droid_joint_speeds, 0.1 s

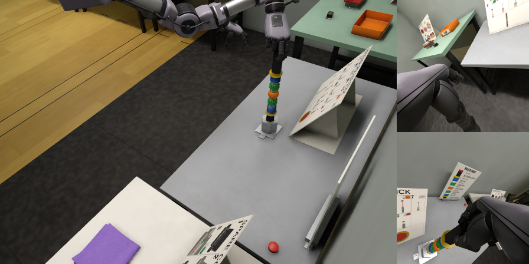R joints 48 -3 56 -40 -107 90, 615 -347 1110, 1 0 -100, -15 -99 -1, 26, tips 15 26 124, 22 67 125, 5 67 125, -12 43 56, -28 40 50. L joints 24 -10 52 -16 -40 10, 613 171 848, 0 0 -100, -100 0 0, 96, tips 15 12 123, 26 -105 124, 5 -106 125, -16 -106 122, -40 -102 103. Torso joints 609. Base. Camera 194 -1187 1705, 8 68 -73, 97 -21 -8

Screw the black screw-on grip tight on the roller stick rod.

[0.09, 0.02, -0.14, 0.07, -0.08, 0.21, 0.88, 0.000, 0.000, 0.000, 0.000, 0.000, 0.000, 0.000, 0.000, 0.000, 0.000, 0.000, 0.000, 0.000, 0.000, 0.000, 0.00, 0.00, 0.00, 0.00, 0.00, 0.00, 0.00, 0.000, 0.000, 0.000, 0.000, 0.000, 0.000, 0.000, 0.000, 0.000, 0.000, 0.000, 0.000, 0.000, 0.000, 0.000, 0.001, 0.000, 0.000, 0.00]
